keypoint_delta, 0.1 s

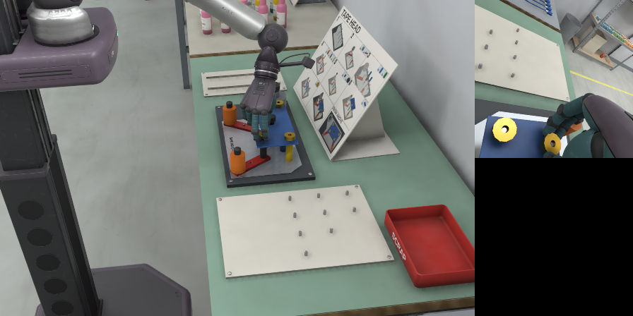R 43 755 1186, 1 100 0, -37 0 -93, 17, tips 11 33 123, 26 63 125, 7 67 126, -11 43 56, -22 42 51. Base. Camera 845, -2 57 82, 100 3 0

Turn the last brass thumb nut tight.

R496500500497499483497499517t514528488i495485494m499481492r500500500l501499501 B500500500
